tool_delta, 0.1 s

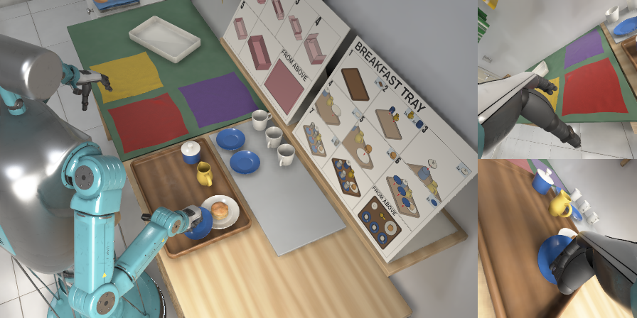R -166 1370 841, 0 100 0, 57 0 82, 0, tips 21 44 80, 18 46 124, 6 44 75. L -504 1191 1262, 0 100 0, -57 0 -82, 96, tips 15 12 123, 21 -106 124, 4 -106 125. Base. Camera 1392, -1 77 64, 100 1 0

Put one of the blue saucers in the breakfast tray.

R500500500t500501501i499502501m501500500 B500500500
